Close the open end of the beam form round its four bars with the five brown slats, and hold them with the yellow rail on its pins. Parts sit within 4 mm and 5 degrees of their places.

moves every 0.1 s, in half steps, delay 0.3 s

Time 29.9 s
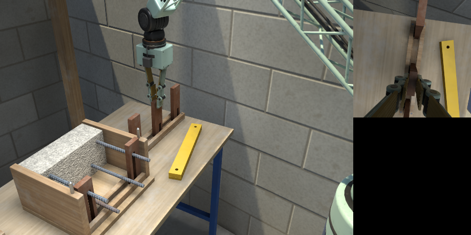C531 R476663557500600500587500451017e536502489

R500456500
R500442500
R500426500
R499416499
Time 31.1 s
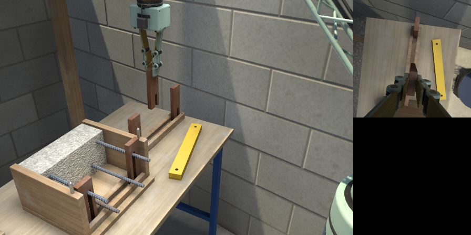C531 R474625549499600501587501451017e545482474

R476474401
R476476401
R475476399
R476476401
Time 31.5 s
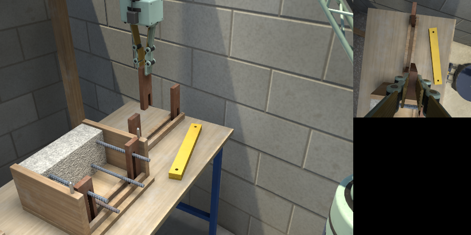C531 R469614527499600502587501451017e547472459

R476476401
R475478399
R473482398
R475488399
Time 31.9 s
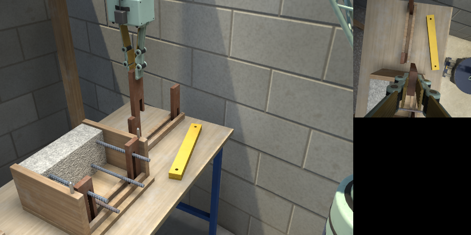C531 R464608505500600502587501451017e547465446

R476494401
R477502405
R478516418
R483528435
